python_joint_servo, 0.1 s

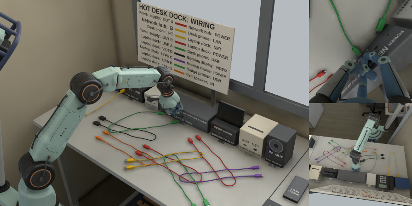R joints 18 26 69 12 59 -26, 625 -163 48, 24 3 -97, 97 6 25, 21, tips 0 28 102, 11 12 148, 0 11 142. Torso joints 41. Base. Camera -504 -1129 1179, 59 56 -58, 65 -75 -7
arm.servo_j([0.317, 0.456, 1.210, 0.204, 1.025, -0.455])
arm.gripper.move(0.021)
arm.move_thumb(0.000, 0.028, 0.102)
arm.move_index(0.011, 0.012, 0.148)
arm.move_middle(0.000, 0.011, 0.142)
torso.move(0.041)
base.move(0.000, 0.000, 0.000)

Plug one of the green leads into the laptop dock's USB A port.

arm.servo_j([0.308, 0.458, 1.205, 0.180, 1.027, -0.384])
arm.gripper.move(0.017)
arm.move_index(0.008, 0.005, 0.146)
arm.move_middle(0.004, 0.012, 0.141)
